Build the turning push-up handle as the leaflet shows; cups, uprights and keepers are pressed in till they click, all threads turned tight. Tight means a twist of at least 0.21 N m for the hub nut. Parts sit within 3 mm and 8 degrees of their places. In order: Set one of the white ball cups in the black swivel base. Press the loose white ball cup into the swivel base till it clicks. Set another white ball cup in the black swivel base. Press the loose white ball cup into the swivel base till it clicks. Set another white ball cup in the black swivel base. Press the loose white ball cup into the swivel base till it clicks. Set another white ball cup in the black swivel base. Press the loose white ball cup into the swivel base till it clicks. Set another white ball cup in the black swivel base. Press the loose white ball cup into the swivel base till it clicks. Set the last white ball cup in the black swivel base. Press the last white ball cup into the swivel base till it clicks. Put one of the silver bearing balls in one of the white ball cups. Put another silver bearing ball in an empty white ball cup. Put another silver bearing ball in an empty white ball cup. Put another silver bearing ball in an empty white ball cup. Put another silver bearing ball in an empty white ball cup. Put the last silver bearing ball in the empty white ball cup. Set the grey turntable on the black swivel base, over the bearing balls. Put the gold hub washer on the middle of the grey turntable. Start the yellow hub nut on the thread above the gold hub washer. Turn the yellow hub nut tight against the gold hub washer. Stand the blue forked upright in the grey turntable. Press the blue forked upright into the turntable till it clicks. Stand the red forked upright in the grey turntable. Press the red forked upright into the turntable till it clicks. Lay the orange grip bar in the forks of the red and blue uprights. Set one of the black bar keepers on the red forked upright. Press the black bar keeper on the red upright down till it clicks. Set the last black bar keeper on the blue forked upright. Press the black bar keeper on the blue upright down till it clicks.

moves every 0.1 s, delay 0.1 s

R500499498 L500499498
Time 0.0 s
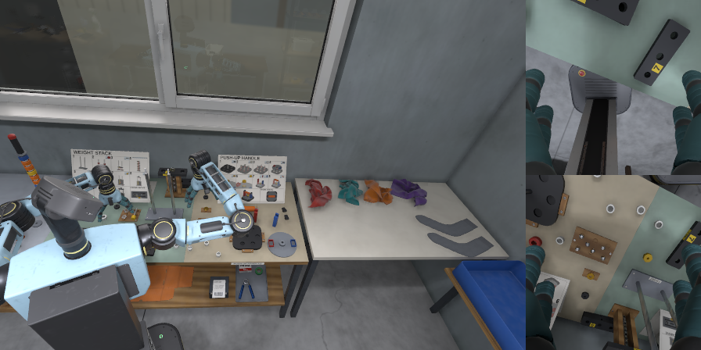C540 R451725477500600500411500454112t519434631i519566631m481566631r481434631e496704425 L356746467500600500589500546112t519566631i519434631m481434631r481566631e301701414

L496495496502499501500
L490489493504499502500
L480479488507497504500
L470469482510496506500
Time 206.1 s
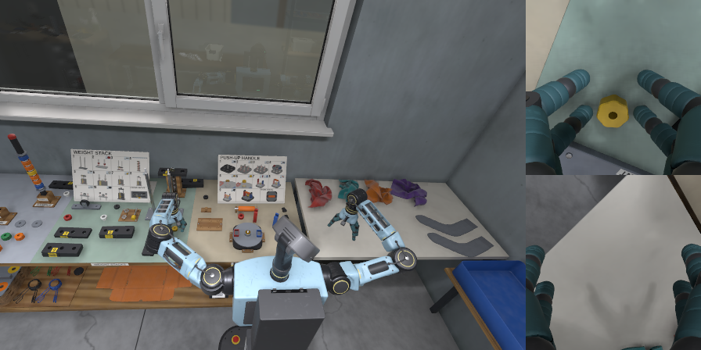C540 R624758473500600499420501560112t519434631i519566631m481566631r481434631e659725409 L411805493505600493417500445039t519527632i519473632m481473631r481527631e418731423

L500501499t500487500i500513500m500513500r500487500
Lt500498499i500503499m500503499r500497499
L500500499t500499498i500504497m500507497r500493497
L500499499t500497497i500507496m500512495r500488495
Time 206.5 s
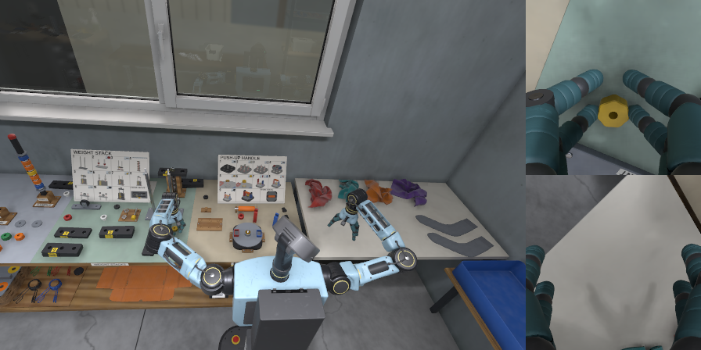C540 R624758473500600499420501560112t519434631i519566631m481566631r481434631e659725409 L411805493505600493417500445016t519516631i519484631m481479632r481521632e418731423

L500495499t500495498i500509496m500513495r500487495
L501489499
L501485499i500503499
L501487499
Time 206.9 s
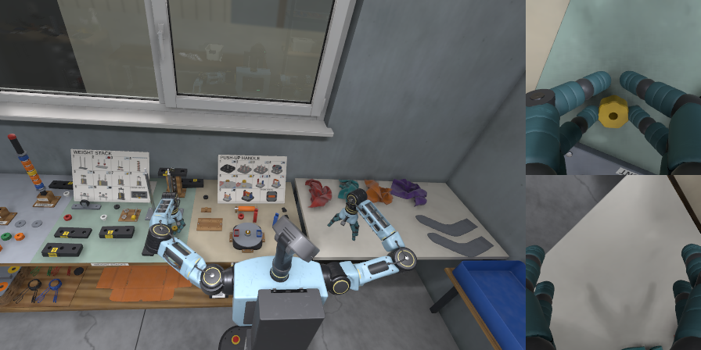C540 R624758473500600499420501560112t519434631i519566631m481566631r481434631e659725409 L411804493505600493417500445004t519512629i519491627m481480631r481521631e418731423

L500492499
hold
hold
hold
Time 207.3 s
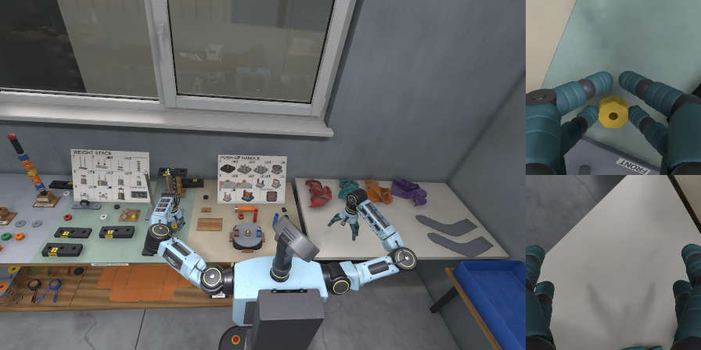C540 R624758473500600499420501560112t519434631i519566631m481566631r481434631e659725409 L411801493505600493417500445004t519512629i519492627m481480631r481521631e418730423

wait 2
L510497499500501500500
L520496499500502500500
L535493498500503500500
L547491498500504500500
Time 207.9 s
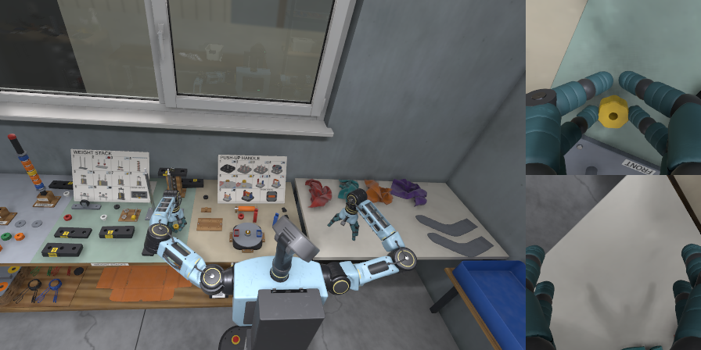C540 R624758473500600499420501560112t519434631i519566631m481566631r481434631e659725409 L415800493504600493416500446004t519512629i519492627m481480631r481521631e417729422

L560489498500505499500
L569488498500506499500
L575487498500507499500
L577486497500507499500
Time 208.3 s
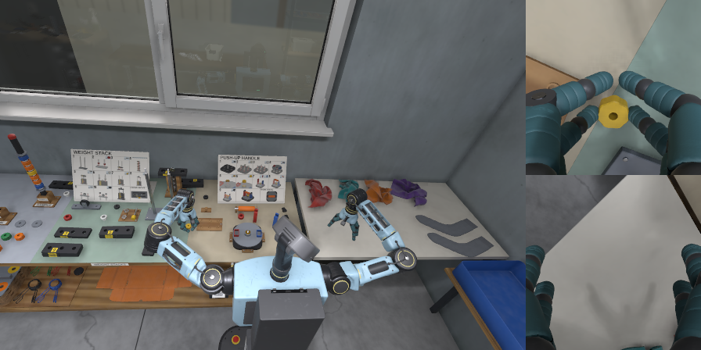C540 R624758473500600499420501560112t519434631i519566631m481566631r481434631e659725409 L435797493504600493413500451004t519512629i519492627m481480631r481521631e418727423

L578486497500507499500e516486519
L578486497500507499500
L578486497500507499500
L578486498500507499500
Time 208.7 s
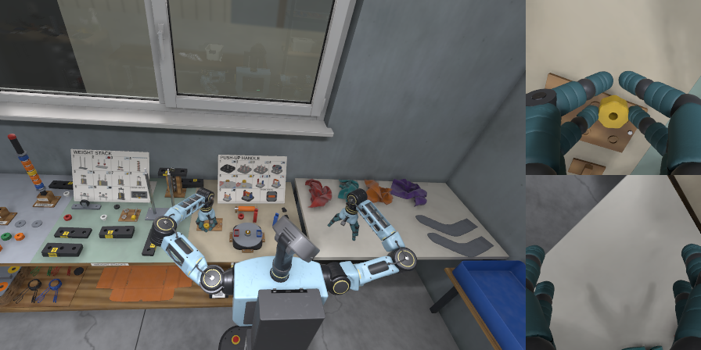C540 R624758473500600499420501560112t519434631i519566631m481566631r481434631e659725409 L460793492503600493409500458004t519512629i519492627m481480631r481521631e423723429

L578486498500507499500
L579487498500507499500
L578487497500507499500
L576487497500507499500
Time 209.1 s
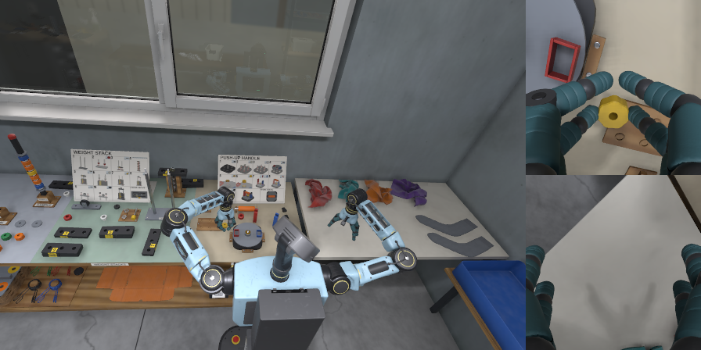C540 R625758473500600499420501560112t519434631i519566631m481566631r481434631e659725409 L484789491503600492406500465004t519512629i519492627m481480631r481521631e434719438

L567488498500506499500
L557490498500505499500e537492521
L543492498500504499500
L531494498
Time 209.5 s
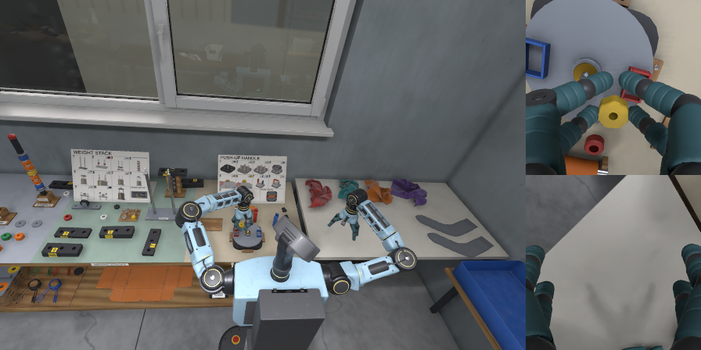C540 R625758473500600499420501560112t519434631i519566631m481566631r481434631e659725409 L502785490502600492404500471004t519512629i519492627m481480631r481521631e443717443

L518497498
hold
hold
hold
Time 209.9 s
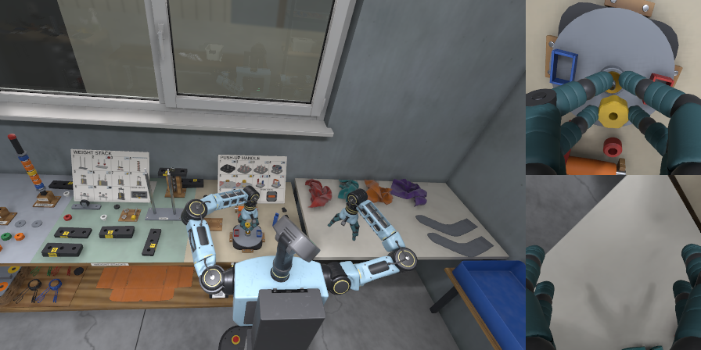C540 R625758473500600499420501560112t519434631i519566631m481566631r481434631e659725409 L508785490503600492404500472004t519512629i519492627m481480631r481521631e449716446

hold
hold
L499499499
hold
L498499499
L498499499
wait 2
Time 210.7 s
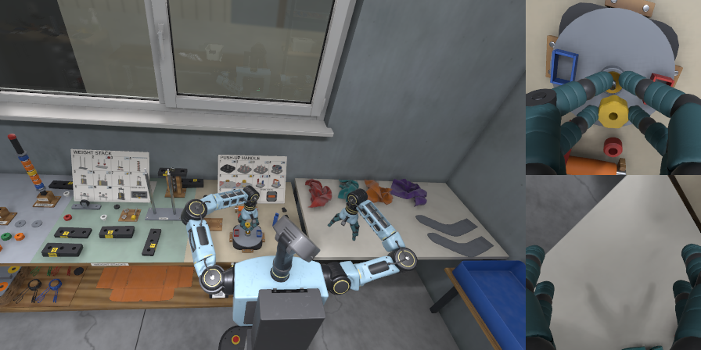C540 R625758473500600499420500560112t519434631i519566631m481566631r481434631e659725409 L508784490503600492404500472004t519512629i519492627m481480631r481521631e448716446

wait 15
L501502495
L503506490
L503508488
L503509490
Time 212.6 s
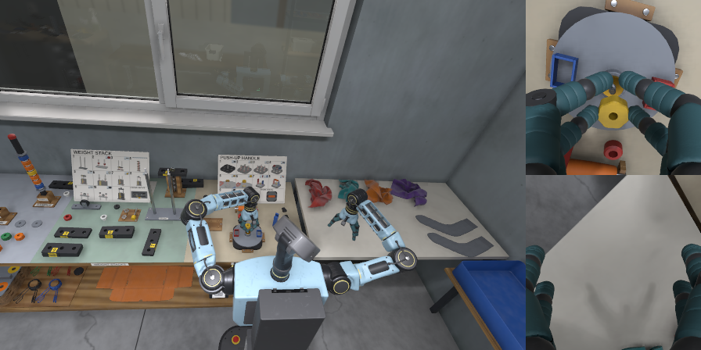C540 R625758473500600499420500560112t519434631i519566631m481566631r481434631e659725409 L509786488503600492404500472004t519512629i519492627m481480631r481521631e448716445

L502509493
L500508496
L500507498
L499506499
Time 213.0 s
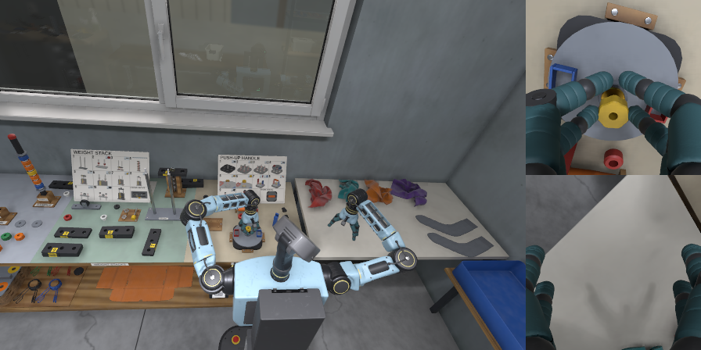C540 R625758473500600499420500560112t519434631i519566631m481566631r481434631e659725409 L509789486503600492404500472004t519512629i519492627m481480631r481521631e448717446

L499505499
L499505499
L499505499
L499504499500501500500
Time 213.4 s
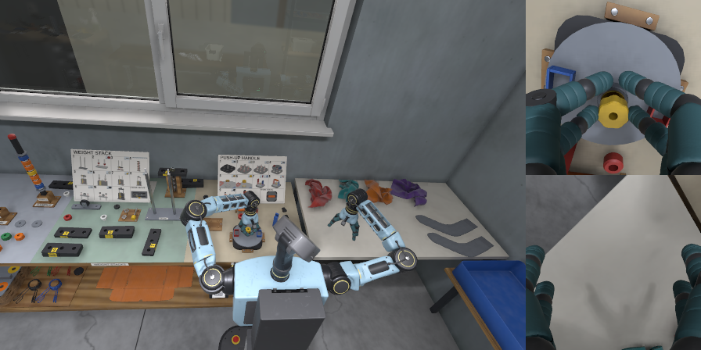C540 R625758473500600499420500560112t519434631i519566631m481566631r481434631e659725409 L509790486503600492404500472004t519512629i519492627m481480631r481521631e448718446

L498503499500506500500
L497501499500513500500
L496500499500525500500
L494500499500537500500
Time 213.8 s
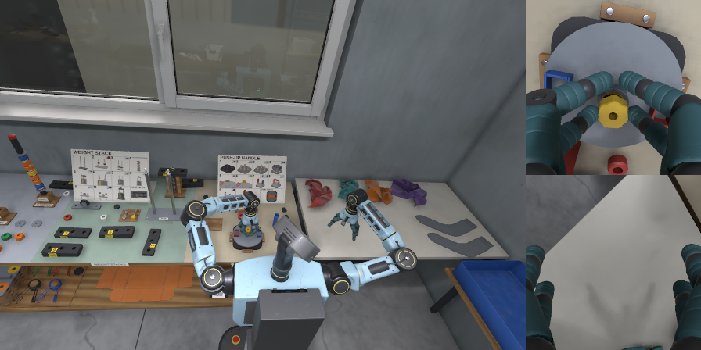C540 R625758473500600499420500560112t519434631i519566631m481566631r481434631e659725409 L509791486502600491401500484004t519512629i519492627m481480631r481520631e448719446

L491500499501552500500
L490499501501564500500
L489499503501572500500
L490499505500575500500
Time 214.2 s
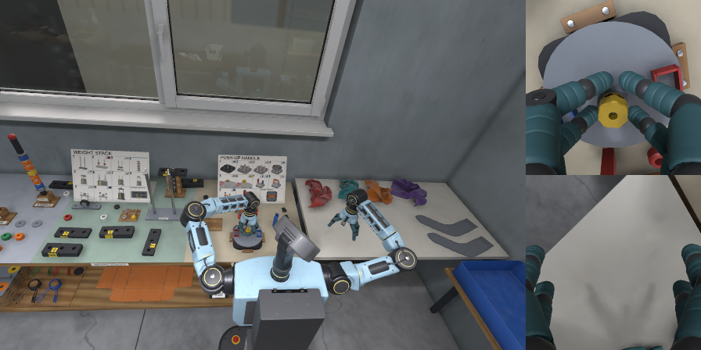C540 R625758473500600499420500560112t519434631i519566631m481566631r481434631e659725409 L506791487497600493410500544004t519512629i519492627m481479631r481520631e447721446

L491499507500577500500e500504501
L493499509500577500500e501503501
L495499510501577500500
L497499510501577500500
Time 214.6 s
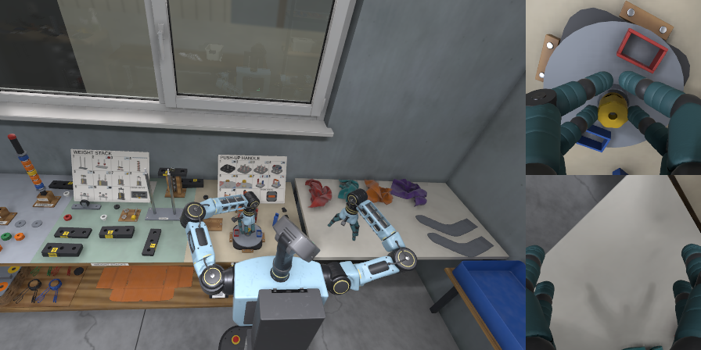C540 R625758473500600499420500560112t519434631i519566631m481566631r481434631e659725409 L504791489493600497472501596004t519512629i519492627m481479631r481520631e447722447

L499499510501578500500
L502499510501578500500
L504499509501578500500
L506499508501577500500e500504501
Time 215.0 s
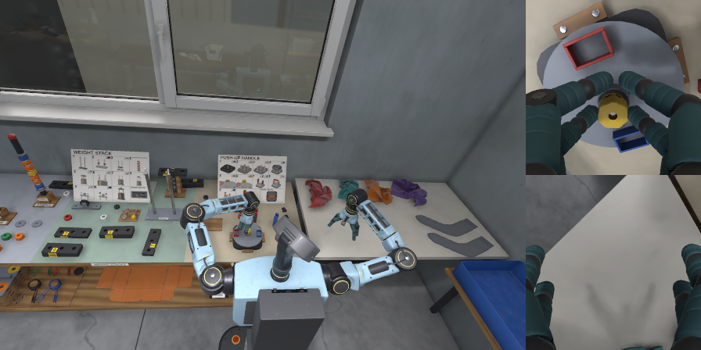C540 R625758473500600499420501560112t519434631i519566631m481566631r481434631e659725409 L504791493493600503544500590004t519512629i519492627m481479631r481520631e446724447

L508499506501577500500e500504501
L509499504501577500500e500504501
L510499502501578500500
L510499500500578500500
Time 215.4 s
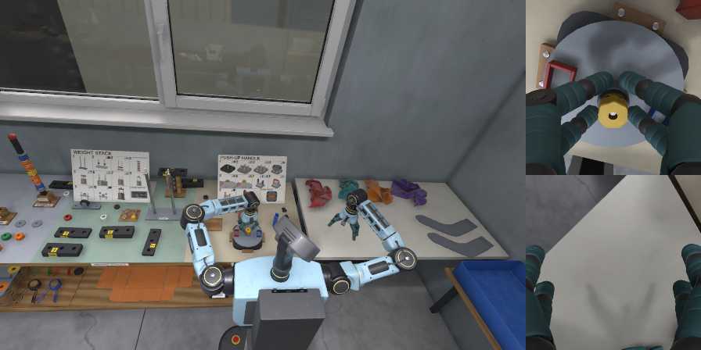C540 R625758473500600499420500560112t519434631i519566631m481566631r481434631e659725409 L507791495499600508599500517004t519512629i519492627m481479631r481520631e446725447

L510499497500578500500
L510499495500577500500
L509499493500577499500
L507499491500577499500e498506500
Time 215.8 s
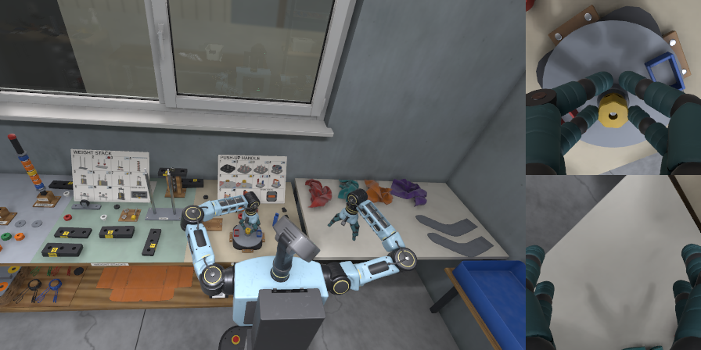C540 R625758473500600499420500560112t519434631i519566631m481566631r481434631e659725409 L511792494505600506578500438004t519512629i519492627m481479631r481520631e445728447

L505499490500578499500
L503499489500578500500
L501499488500578500500
L499499488500577500500
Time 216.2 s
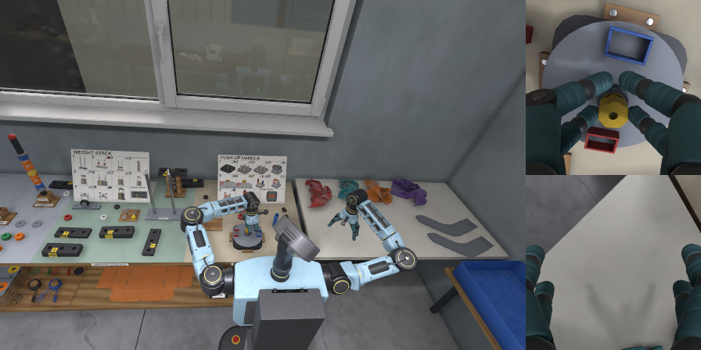C540 R625758473500600499420500560112t519434631i519566631m481566631r481434631e659725409 L513792491508600500506500400004t519512629i519492627m481480631r481520631e445730447

L496499488500577500500
L494499489500574500500e501503501
L495499492500555500500
hold
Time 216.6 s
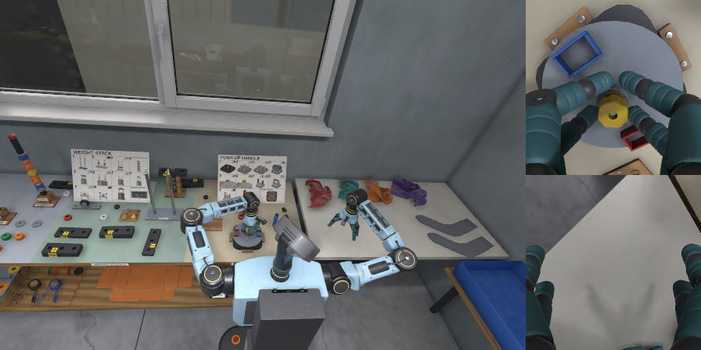C540 R625758473500600499420500560112t519434631i519566631m481566631r481434631e659725409 L511792488506600495434500425004t519512629i519492627m481480631r481520631e445732447

hold
hold
hold
hold
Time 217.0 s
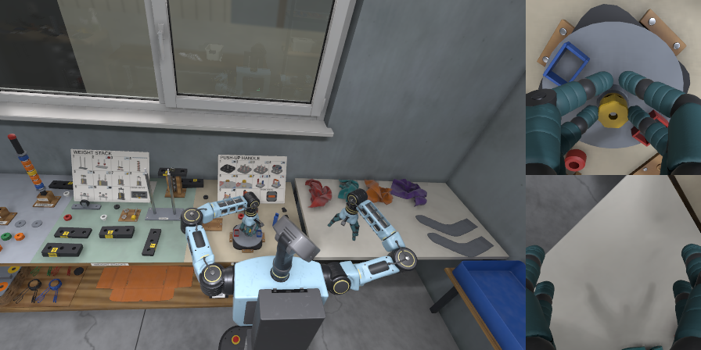C540 R625758473500600499420501560112t519434631i519566631m481566631r481434631e659725409 L511792487506600494426500433004t519512629i519492627m481480631r481520631e445732448

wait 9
L499499499500498500500t500501500i500499500m500512496r500489496
L500499499500494500500t500506501i500493502m500506498r500495498
L500499500500490500500t500512502i500485504m500498500r500503500
L501499501500485500500t500513502i500483503m500494500r500506500
L501499502500475500500i500487502m500493500r500506500
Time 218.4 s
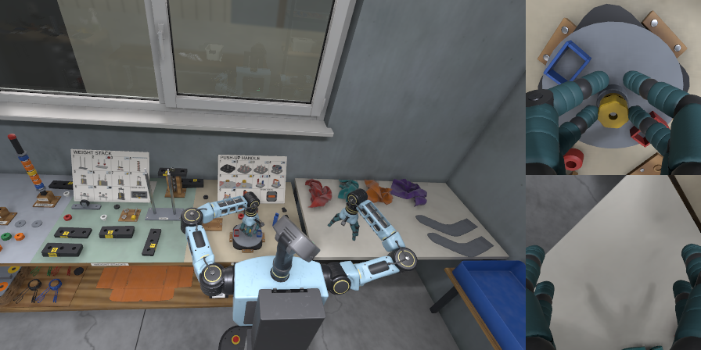C540 R625758473500600499420501560112t519434631i519566631m481566631r481434631e659725409 L511792487506600494431500428021t519520630i519483630m481478631r481522631e445731448

L502500504500462500500m500495500
L502500506500447500500m500498500
L502500508501436500500
L500500509501429500500e500493499
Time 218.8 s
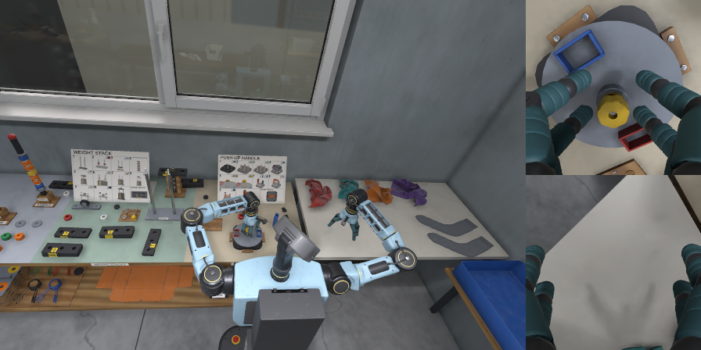C540 R625758473500600499420500560112t519434631i519566631m481566631r481434631e659725409 L512792489507600496458500409037t519526631i519474631m481473631r481527631e445731448

L499500510501425499500e500493499
L496500510500423499500e502492500
L494500509500423499500e502492500
L492499508500423500500
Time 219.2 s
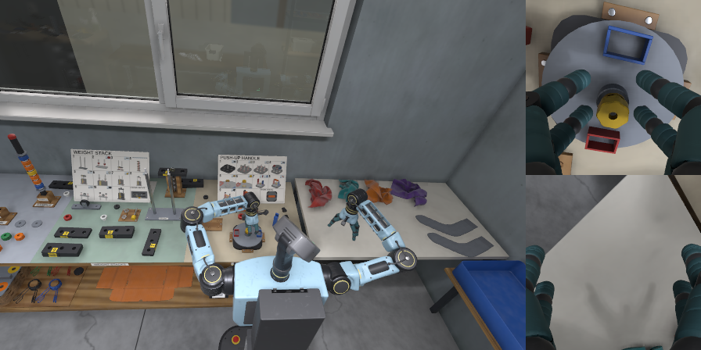C540 R625758473500600499420500560112t519434631i519566631m481566631r481434631e659725409 L512792493507600504545500411037t519527631i519473631m481473631r481528631e445729447

L490500506500423500500
L489499504500423500500
L488500501501423500500
L488500499501423500500
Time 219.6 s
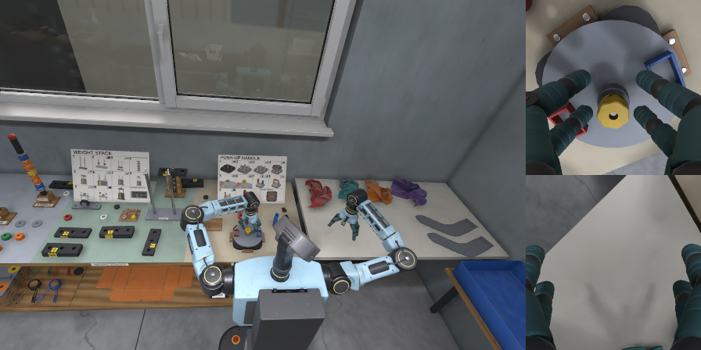C540 R625758473500600499420500560112t519434631i519566631m481566631r481434631e659725409 L509792495502600507596500473037t519527631i519473631m481473631r481528631e445727447

L488500497500423500500e503492500
L489499495500422500500
L490500493500422500500
L492500491500423500500
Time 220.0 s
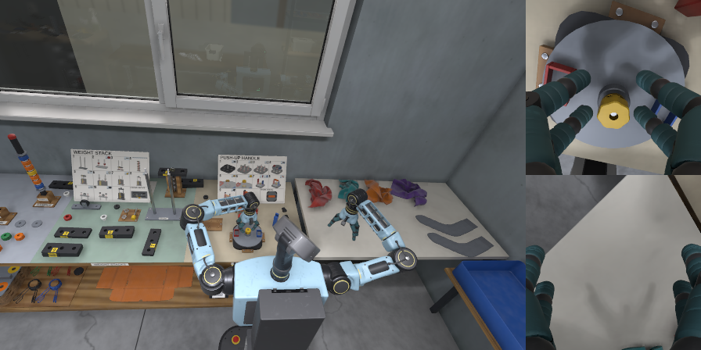C540 R625758473500600499420501560112t519434631i519566631m481566631r481434631e659725409 L506792494496600507584500554037t519527631i519473631m481473631r481528631e446724447

L493500489500423500500
L496500488500423500500
L498500488500423500500e505494501
L500500488499423500500
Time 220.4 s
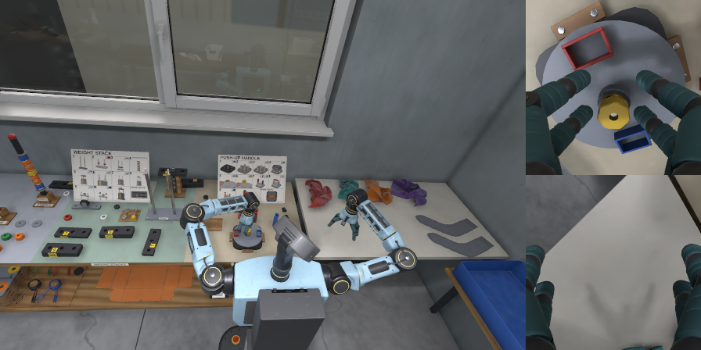C540 R625758473500600499420501560112t519434631i519566631m481566631r481434631e659725409 L504792491492600502517500599037t519527631i519473631m481473631r481528631e446723447

L502500489499423500500
L505499489499423500500
L507500490499423500500
L508500492500423500500
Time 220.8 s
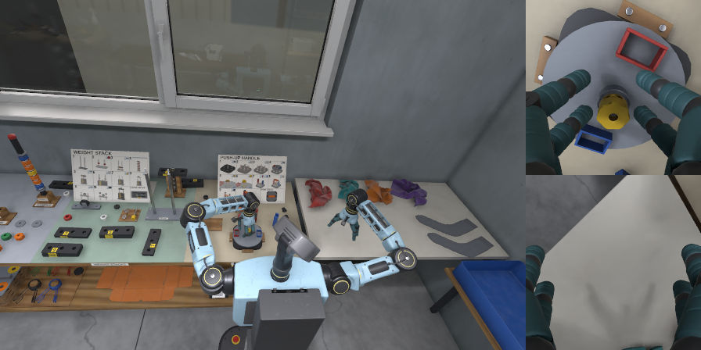C540 R625758473500600499420500560112t519434631i519566631m481566631r481434631e659725409 L505792488494600495438500578037t519527631i519473631m481473631r481528631e447722447

L509500494500423500500
L510499497500422500500e504493500
L510499499500426500500e504493500
L507499500499446500500e503493499
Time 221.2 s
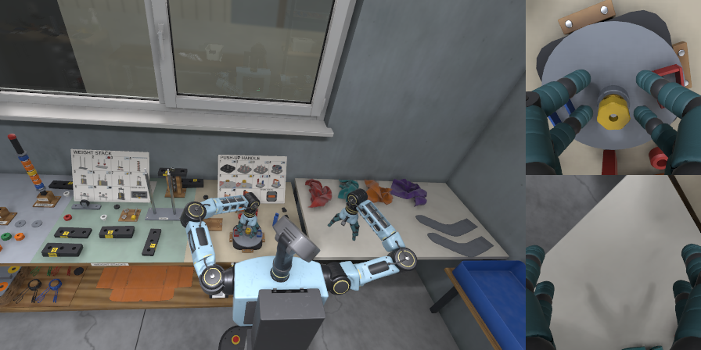C540 R625758473500600499420501560112t519434631i519566631m481566631r481434631e659725409 L507792486499600492401500517037t519527631i519473631m481473631r481528631e447720447

L504500499499469499500
L501500499500487499500
hold
hold
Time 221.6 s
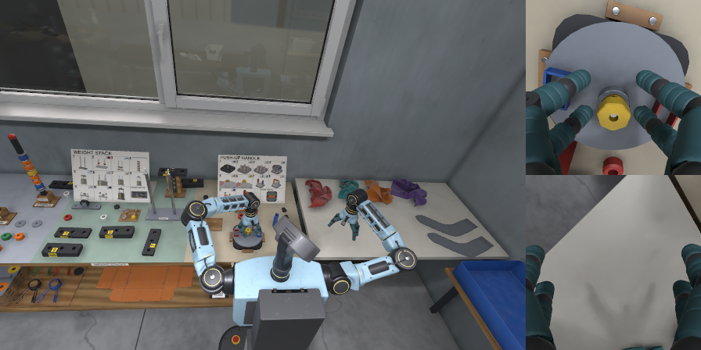C540 R625758473500600499420501560112t519434631i519566631m481566631r481434631e659725409 L510792486503600492405500470037t519527631i519473631m481473631r481528631e448719446

hold
L499499499500504500500t500495500i500505500m500505500r500496500
L498499499500509500500
L496499499500518500500t500495500m500505500r500496500
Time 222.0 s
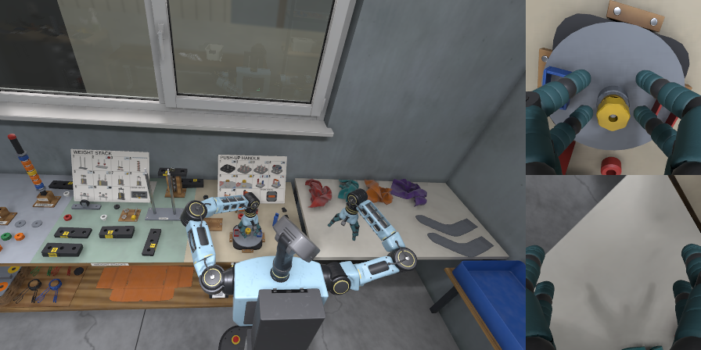C540 R625758473500600499420500560112t519434631i519566631m481566631r481434631e659725409 L509792486503600492404500471033t519524631i519475631m481475631r481526631e448719446

L495500498500529500500t500497500i500504500m500505500r500496500
L492500499500546500500r500496500
L490500500500561500500t500498499i500503499m500504499r500497499
L489500502501571500500t500495499i500507498m500508498r500492498
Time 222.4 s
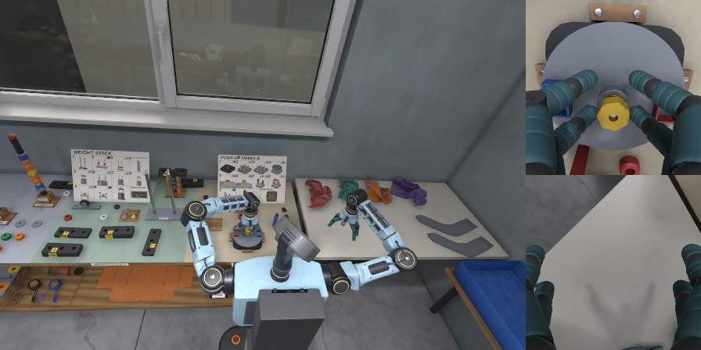C540 R625758473500600499420500560112t519434631i519566631m481566631r481434631e659725409 L508792486500600491400500506024t519520631i519480631m481479631r481522631e447720447

L489500504500576500500t500493497i500511496m500513495r500488496
L490500506501578500500t500494498m500512496
L491499508500579500500t500504502i500495502m500501500r500499501e500503501
L493499509501579500500r500499501
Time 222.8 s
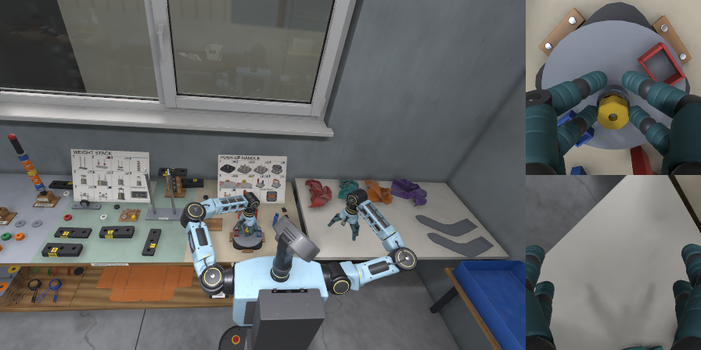C540 R625758473500600499420500560112t519434631i519566631m481566631r481434631e659725409 L505792488494600495435500576008t519514628i519489628m481479631r481521630e447723447

L496499510501580500500t500505502m500502500r500498501
L499500510501580500500m500503500r500497500
L501500510501580501500m500504500
L503500510501579501500
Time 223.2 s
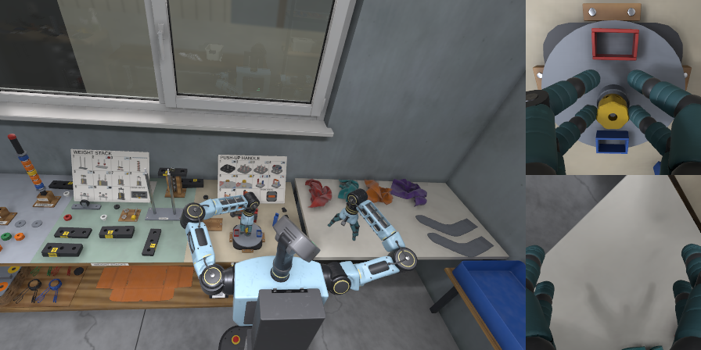C540 R625758473500600499420500560112t519434631i519566631m481566631r481434631e659725409 L504792491493600501516500599023t519520631i519481631m481478632r481522632e446724447

L505500509501579500500m500505499r500496499
L507500507500579500500e500504501
L509500505500579500500r500495499
L510500503501579500500m500505498
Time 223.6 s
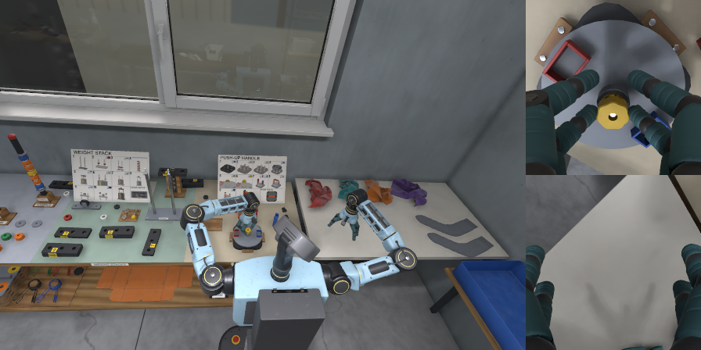C540 R625758473500600499420500560112t519434631i519566631m481566631r481434631e659725409 L506792494496600507585500552023t519520631i519480631m481479632r481522632e446725447

L511500501501579500500m500506498
L510500498501579500500r500495498
L510500496501579500500r500494498
L509500494500580499500m500507498
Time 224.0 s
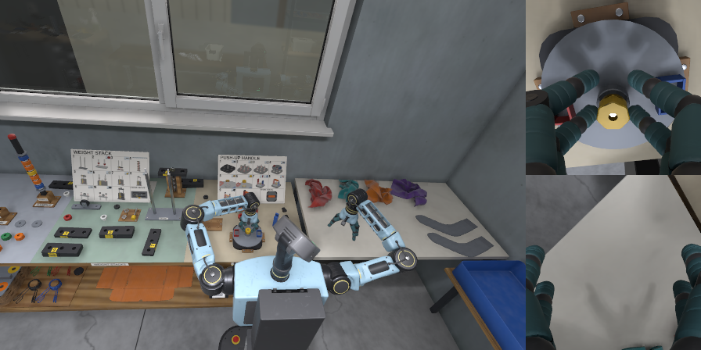C540 R625758473500600499420500560112t519434631i519566631m481566631r481434631e659725409 L509792495502600508595500470023t519520631i519480631m481479631r481521632e445728447

L508500492500580499500e499505500
L506500490500579499500r500493498
L504500489501579500500m500507498
L502500488500579500500m500508498
